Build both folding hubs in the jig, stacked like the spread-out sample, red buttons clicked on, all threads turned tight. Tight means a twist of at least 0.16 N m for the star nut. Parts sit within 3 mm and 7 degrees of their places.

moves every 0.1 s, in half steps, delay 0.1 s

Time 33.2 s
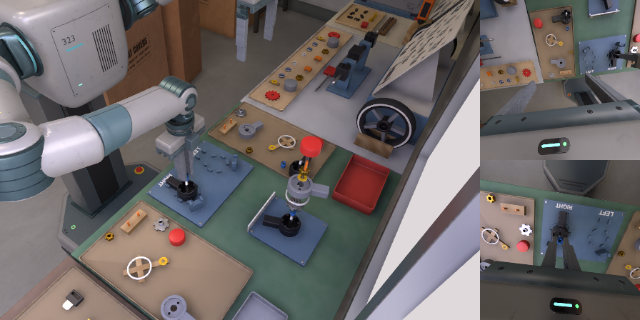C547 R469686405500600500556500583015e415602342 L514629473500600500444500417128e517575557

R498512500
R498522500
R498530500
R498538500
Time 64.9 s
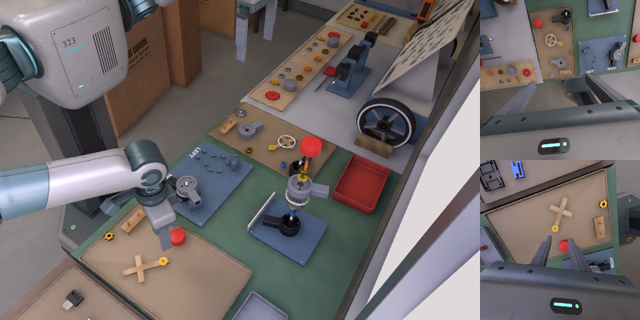C547 R460690357500600500454500589042e381608326 L514629473500600500444500417128e516576557

R496560485
R499542496500506500500
R498524500
hold
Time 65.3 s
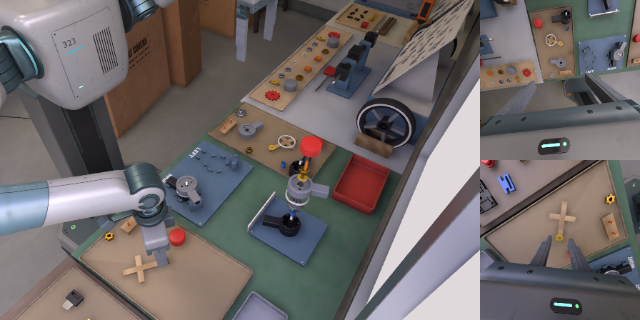C547 R459700353500600500468500595042e381612325 L514629473500600500444500417128e516576557

R498504502
hold
hold
hold
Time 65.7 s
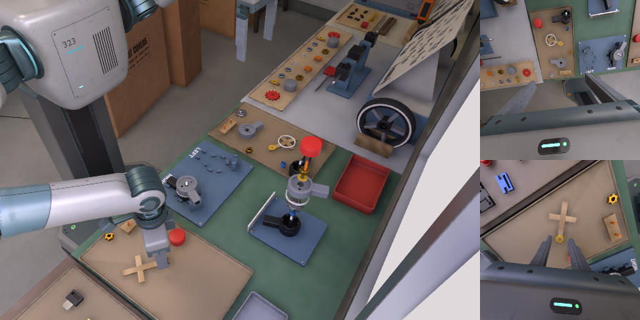C547 R459701353500600500468500595042e381613325 L514629473500600500444500417128e516576556

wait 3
R500498502
hold
hold
R500504502500500500492
R500510500
R500522500
R500528500
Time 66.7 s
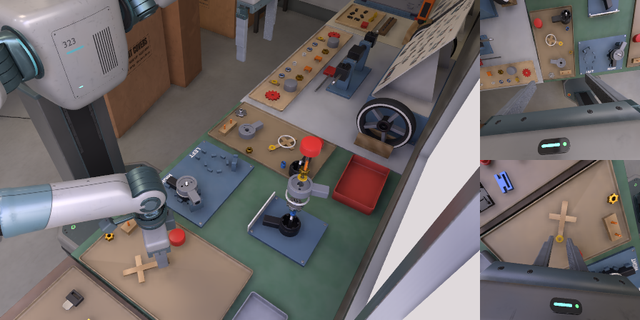C547 R459702353500600500468500595034e381613325 L514629473500600500444500417128e516576556

R500526502
R500520502
hold
hold
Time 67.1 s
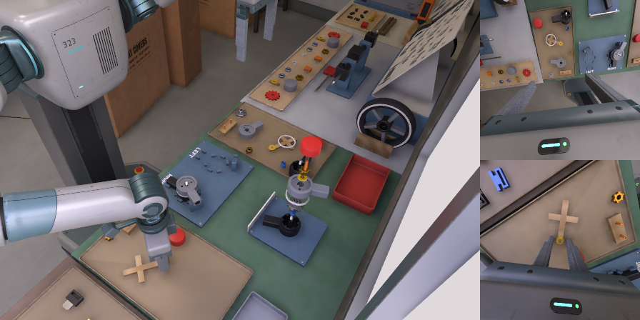C547 R459706353500600500468500595034e382615325 L514629473500600500444500417128e516576556

hold
R498498502500500500479
hold
hold
